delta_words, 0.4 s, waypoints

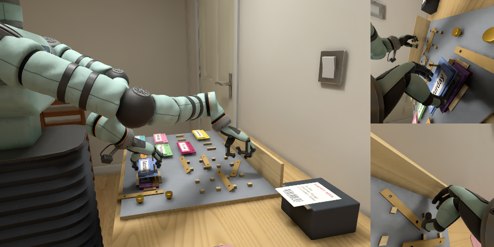R 160 328 739, 1 100 -6, 94 -3 -34, 15, tips 14 20 91, 14 59 92, 5 37 62. L -134 332 722, -4 90 43, -99 4 -16, 54, tips 14 -6 104, 18 -73 105, 3 -71 105. Base. Camera 392, -1 27 96, 100 4 0

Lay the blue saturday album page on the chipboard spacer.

R right 0 tipaway 0t500500500i500499500m500500499 L left 1 down 23 tipaway 0 close 15t500496500i500503500m500500500 B500500500
